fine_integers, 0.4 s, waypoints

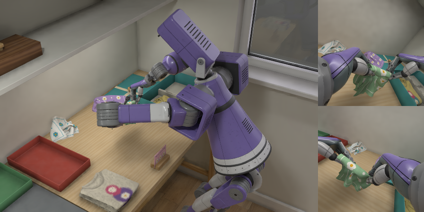R 508 -52 162, -3 38 -92, 100 6 0, 0, tips 15 37 125, 21 50 126, 4 51 125, -12 47 121. L 515 32 175, 0 -83 -56, -100 1 0, 0, tips 15 -42 126, 21 -54 127, 2 -49 126, -13 -47 122. Base. Camera -515 1331 1281, 44 -70 -55, -85 -53 0
50758,-5162,16211,-19352,-20636,-3785,0,1514,3741,12531,2084,4994,12551,434,5140,12534,-1242,4672,12138,51539,3187,17477,16261,-16383,8675,0,1510,-4171,12576,2143,-5364,12660,179,-4871,12556,-1256,-4676,12152,0,0,0

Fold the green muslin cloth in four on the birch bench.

51216,-5529,17761,-20412,-21817,-1936,0,1903,7384,10742,1878,2853,11570,486,4167,12006,-1238,4762,12158,51517,3118,17407,16213,-16307,8695,0,1956,-7976,10697,1870,-2798,11511,487,-3964,12061,-1256,-4677,12155,-72,8,-1
